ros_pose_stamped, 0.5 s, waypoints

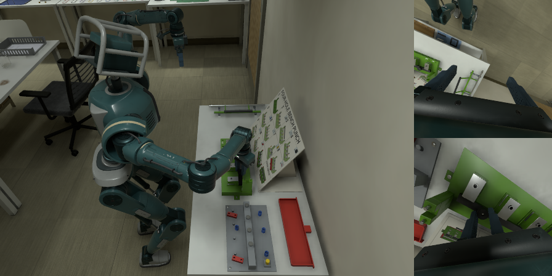R 479 -215 61, 0 0 -100, -54 84 0, 24. L 304 321 356, 0 0 -100, 0 100 0, 110. Base. Camera 217 -1004 1007, 11 73 -67, 98 -19 -4
right_pose: {position: {x: 0.4787, y: -0.2152, z: 0.0613}, orientation: {x: 0.281, y: -0.960, z: 0.001, w: 0.000}}
right_gripper: {position: 0.0240}
left_pose: {position: {x: 0.3042, y: 0.3207, z: 0.3559}, orientation: {x: 0.000, y: 1.000, z: 0.000, w: 0.000}}
left_gripper: {position: 0.1100}
base: {forward: 0.0000, left: 0.0000, turn_left: 0.000}

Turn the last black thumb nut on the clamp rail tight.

right_pose: {position: {x: 0.4791, y: -0.2161, z: 0.0612}, orientation: {x: 0.178, y: -0.984, z: 0.001, w: 0.000}}
right_gripper: {position: 0.0125}
left_pose: {position: {x: 0.3040, y: 0.3201, z: 0.3562}, orientation: {x: 0.000, y: 1.000, z: 0.000, w: 0.000}}
base: {forward: 0.0002, left: 0.0003, turn_left: 0.000}
